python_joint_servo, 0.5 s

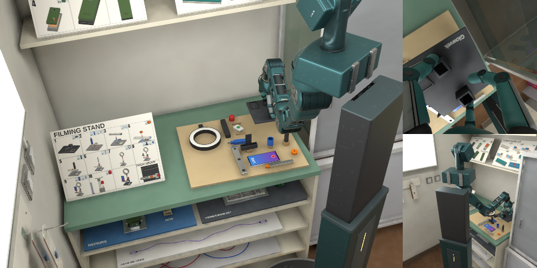R joints 39 32 86 6 -85 142, 469 -353 175, -18 -25 -95, -98 10 16, 88, tips 0 -73 152, 4 3 140, -68 39 153. Torso joints 750. Base. Camera -513 991 1375, 58 -51 -64, -71 -70 -7
arm.servo_j([0.672, 0.562, 1.503, 0.106, -1.483, 2.474])
arm.gripper.move(0.088)
arm.move_thumb(0.000, -0.073, 0.152)
arm.move_index(0.004, 0.003, 0.140)
arm.move_middle(-0.068, 0.039, 0.153)
torso.move(0.750)
base.move(0.000, 0.000, 0.000)

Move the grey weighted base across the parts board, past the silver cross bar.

arm.servo_j([0.647, 0.519, 1.617, 0.189, -1.551, 2.400])
arm.gripper.move(0.073)
arm.move_thumb(0.000, -0.034, 0.151)
arm.move_index(0.005, 0.003, 0.141)
arm.move_middle(-0.017, 0.012, 0.151)
torso.move(0.751)
